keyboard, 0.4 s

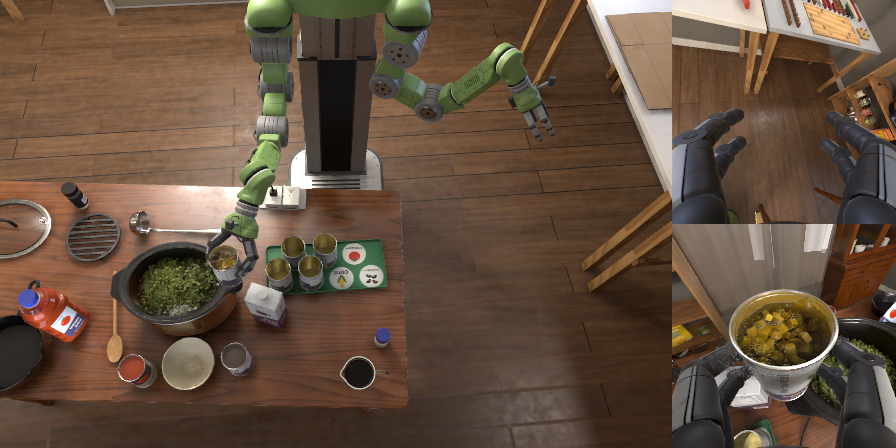R -281 1252 494, -32 50 -81, -93 1 37, 62, tips 19 -39 146, 18 39 147, -18 41 146, -18 -40 146. L 642 1248 964, 61 70 -36, -15 -35 -93, 91, tips 18 54 146, 18 -53 147, -18 -54 147, -18 54 146. Base. Camera 1551, 0 90 45, 100 -1 0

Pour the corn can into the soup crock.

R> a89 f17 w10 e4 x15 L> x1
